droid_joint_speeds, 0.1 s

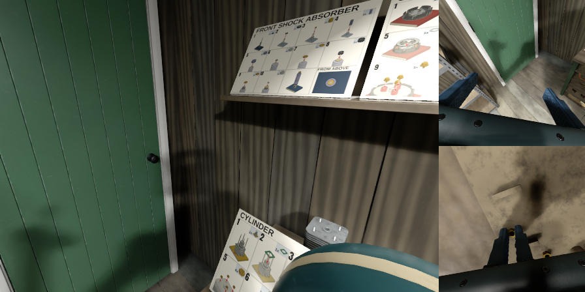R joints -52 -8 91 78 -126 78 -95, -296 -479 24, 0 0 -100, -21 -98 0, 12. L joints 29 61 13 131 -92 83 -21, 418 265 499, 68 -51 -53, -73 -55 -41, 110. Torso joints 479. Base. Head -50 17. Camera 89 -72 693, 62 -73 -29, -76 -64 0

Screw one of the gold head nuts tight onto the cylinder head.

[-0.09, 0.00, 0.05, 0.45, 0.02, 0.32, 0.08, 1.00, 0.01, 0.00, -0.02, 0.01, -0.01, -0.01, 0.01, 0.00, 0.004, 0.000, 0.000, 0.00, 0.00, 0.00]
